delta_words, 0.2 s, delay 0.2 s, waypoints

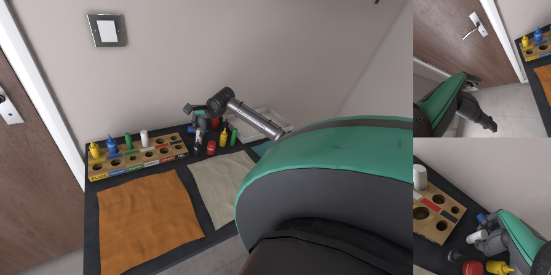R 11 455 587, 0 100 -1, -43 1 90, 19, tips 15 30 124, 24 65 125, 7 64 125, -10 40 63, -21 39 57. L -358 330 128, 0 100 0, 77 0 -64, 96, tips 15 12 123, 21 -106 124, 4 -106 125, -13 -107 122, -28 -104 102. Base. Head -50 35. Camera 522, 5 63 77, 100 -8 0

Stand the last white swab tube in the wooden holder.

R right 0 tipaway 0 close 14t500509498i499497499m500494498r500500498l501500498 L right 0 B500500501
